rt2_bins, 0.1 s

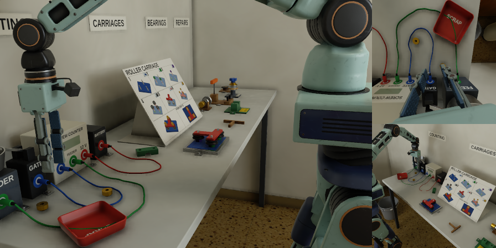R 626 236 914, -1 0 -100, -25 97 0, 42. Base. Camera 68 826 1206, 34 -90 -28, -94 -35 -3

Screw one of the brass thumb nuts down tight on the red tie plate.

0 132 137 116 127 127 131 177 128 128 128
